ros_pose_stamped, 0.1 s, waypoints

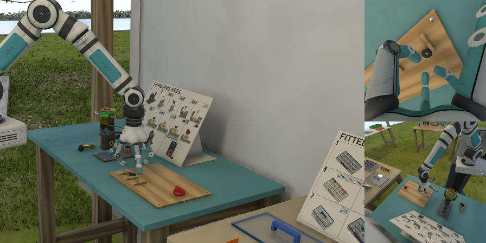R 430 -376 44, 0 0 -100, 97 -23 0, 36, tips 0 -26 132, 113 -36 129, 15 21 133, -15 21 133, -113 -37 129. Camera -685 -1595 655, 72 64 -26, 67 -74 4
pose: {position: {x: 0.4295, y: -0.3757, z: 0.0442}, orientation: {x: 0.784, y: 0.621, z: -0.001, w: 0.001}}
gripper: {position: 0.0359}
thumb: {thumb_x: 0.0000, thumb_y: -0.0257, thumb_z: 0.1324}
index: {index_x: 0.1130, index_y: -0.0365, index_z: 0.1289}
middle: {middle_x: 0.0155, middle_y: 0.0208, middle_z: 0.1329}
ring: {ring_x: -0.0153, ring_y: 0.0213, ring_z: 0.1329}
little: {little_x: -0.1128, little_y: -0.0368, little_z: 0.1290}

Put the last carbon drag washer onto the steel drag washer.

pose: {position: {x: 0.4295, y: -0.3757, z: 0.0242}, orientation: {x: 0.788, y: 0.616, z: -0.001, w: 0.000}}
gripper: {position: 0.0358}
thumb: {thumb_x: 0.0000, thumb_y: -0.0257, thumb_z: 0.1325}
index: {index_x: 0.1120, index_y: -0.0359, index_z: 0.1296}
middle: {middle_x: 0.0156, middle_y: 0.0210, middle_z: 0.1330}
ring: {ring_x: -0.0148, ring_y: 0.0214, ring_z: 0.1329}
little: {little_x: -0.1124, little_y: -0.0370, little_z: 0.1294}
